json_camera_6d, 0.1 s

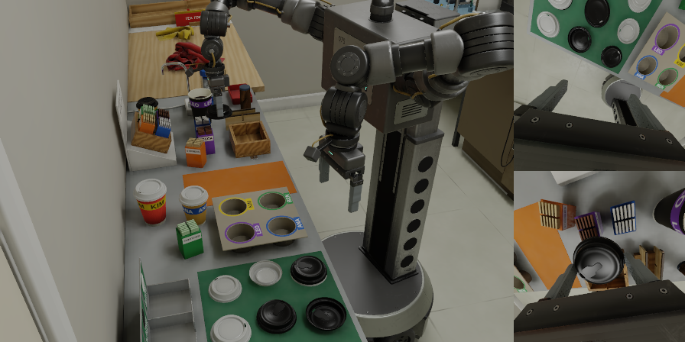R -132 -216 1726, 6 89 45, -19 -43 88, 86. L 179 44 1107, 3 82 57, -41 -51 76, 110. Base. Camera 955, -3 -82 -57
{"right": {"position": [-0.132, -0.216, 1.726], "rotation": [-0.980, 0.137, -0.143, -0.189, -0.432, 0.882], "gripper": 0.086}, "left": {"position": [0.179, 0.044, 1.107], "rotation": [-0.912, 0.258, -0.320, -0.410, -0.510, 0.757], "gripper": 0.110}, "base": [0.000, 0.000, 0.000]}

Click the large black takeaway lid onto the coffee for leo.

{"right": {"position": [-0.156, -0.266, 1.768], "rotation": [-0.980, 0.139, -0.141, -0.189, -0.437, 0.879], "gripper": 0.084}, "left": {"position": [0.179, 0.044, 1.107], "rotation": [-0.912, 0.257, -0.320, -0.410, -0.508, 0.757], "gripper": 0.110}, "base": [0.000, 0.000, 0.000]}
